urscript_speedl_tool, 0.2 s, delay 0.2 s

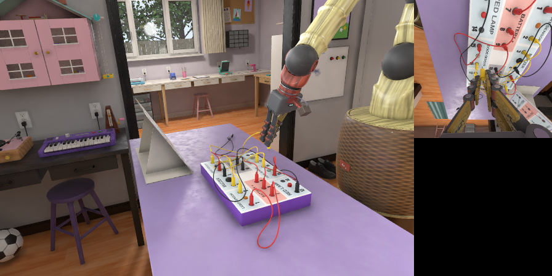R 190 309 820, -23 92 32, -85 -3 -52, 10. Base. Camera 490, -2 34 94, 100 6 0

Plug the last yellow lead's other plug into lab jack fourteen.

speedl(in_tool([0.142, 0.005, 0.083, -0.03, 0.04, -0.08]), a=5)
rq_move(245)
set_base([0.000, 0.000, 0.00])
